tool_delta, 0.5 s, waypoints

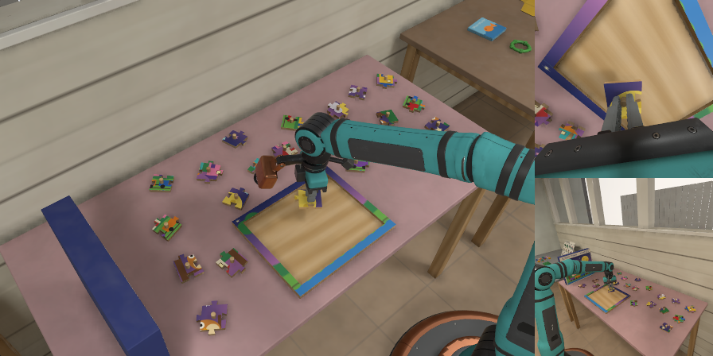R 120 1023 827, 0 100 0, 17 0 -98, 11. Camera 1099, 0 76 66, 100 0 0

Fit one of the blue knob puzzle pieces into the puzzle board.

R557423512500501433489
